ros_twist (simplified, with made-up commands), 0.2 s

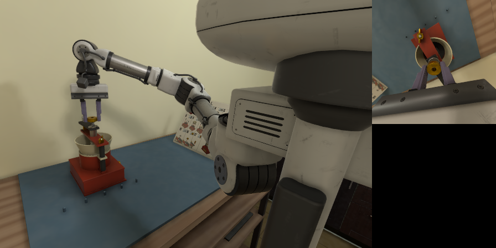R 773 107 1157, 0 0 -100, 33 95 0, 32. Base. Camera 95 355 1362, 64 -71 -30, -73 -68 7

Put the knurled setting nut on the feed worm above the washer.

twist: {linear: {x: 0.001, y: 0.000, z: -0.021}, angular: {x: 0.00, y: 0.00, z: 0.00}}
gripper: {position: 0.000}
cmd_vel: {linear: {x: 0.000, y: 0.000}, angular: {z: 0.00}}
